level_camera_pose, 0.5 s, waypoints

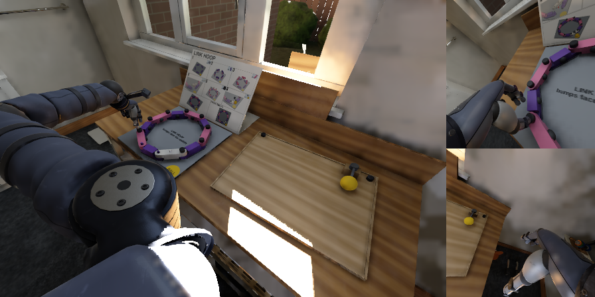R 427 222 90, 0 100 0, 83 0 56, 96, tips 15 -12 123, 21 106 124, 4 106 125, -13 107 122, -28 104 102. L -370 474 669, 0 100 0, 24 0 -97, 32, tips 15 -23 125, 24 -70 126, 6 -70 126, -10 -41 63, -22 -40 57. Head 56 43. Camera 1283, 0 68 73, 100 0 0
R607556272500600500583500556096t500500500i500500500m500500500r500500500l500500500 L407619417500600500524500403032t500500500i500500500m500500500r500500500l500500500 E500500

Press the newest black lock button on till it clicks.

R607556273500600500583500556096 L407620419499600500523500403032r500501503l500500501 E499500
